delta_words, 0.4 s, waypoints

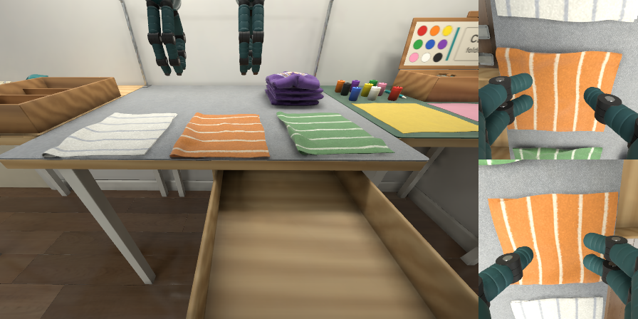R 20 38 404, 1 100 0, 0 0 -100, 47, tips 0 -33 146, 12 32 146, -12 32 147. L -130 39 406, 1 100 1, 0 -2 100, 48, tips 0 33 145, 12 -32 147, -12 -32 147. Base. Head 0 35. Camera 978, 0 57 82, 100 0 0

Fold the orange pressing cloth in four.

R right 11 down 89 away 7 tipaway 0t500500500i500500500m500500500 L right 9 down 87 away 3 tipaway 0 open 1t500500500i500500500m500500500 E500502
